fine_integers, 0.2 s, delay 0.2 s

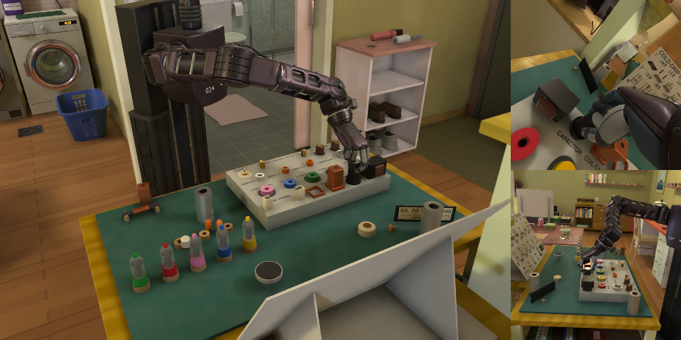R 615 -56 101, 0 -2 -100, 91 -41 1, 23, tips 16 21 104, 21 57 105, 5 57 105, -9 36 47, -19 35 43. Base. Camera 966 -993 640, -51 71 -49, 83 56 -4
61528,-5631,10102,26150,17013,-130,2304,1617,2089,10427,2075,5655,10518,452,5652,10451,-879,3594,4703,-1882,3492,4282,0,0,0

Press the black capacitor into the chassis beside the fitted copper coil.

61438,-5661,9611,26178,17095,-371,814,1682,5568,8912,1776,3868,9910,470,4022,9806,-823,3571,4764,-1853,3493,4274,0,6,3
